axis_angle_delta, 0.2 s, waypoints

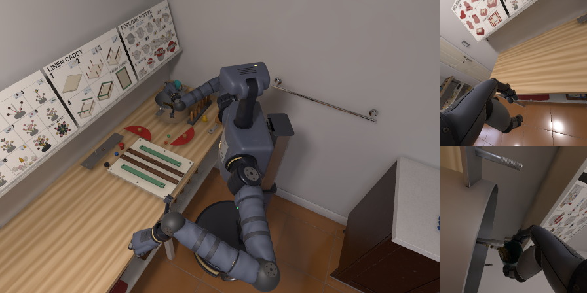R 352 -639 1036, -32 -90 -30, 85 -41 32, 45, tips 15 15 124, 24 75 125, 6 76 126, -10 43 56, -22 42 51. L 431 399 1123, 0 0 -100, -100 0 0, 33, tips 14 -23 124, 23 -70 125, 6 -71 125, -10 -40 66, -22 -39 60. Base. Camera 274 784 2090, -12 -65 -75, -99 10 7

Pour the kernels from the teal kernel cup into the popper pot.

right position: 0.3 0.3 0.0; rotation: -0.83 0.55 0.00 8.7; gripper: 3.0; thumb: 0.1 1.8 -0.3; index: -0.1 -0.8 -0.1; middle: 0.0 -1.1 -0.3; ring: 0.0 0.0 0.0; little: 0.0 0.0 0.0
left position: 0.0 0.0 0.0; gripper: 3.3; thumb: 0.0 0.1 0.0; index: 0.0 0.0 0.0; ring: 0.0 0.0 0.0; little: 0.0 0.0 0.0
base: 0.0 0.0 0.0
